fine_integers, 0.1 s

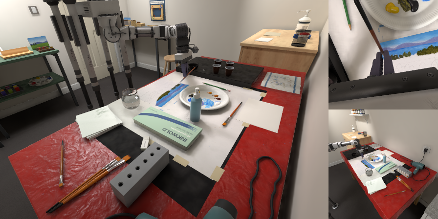R 767 81 72, 15 0 -99, 8 -100 2, 5. Base. Camera 1239 -641 417, -55 61 -56, 76 64 -4
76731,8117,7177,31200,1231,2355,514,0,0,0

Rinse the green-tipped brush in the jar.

77208,8092,6998,31198,1237,2316,0,16,-3,0
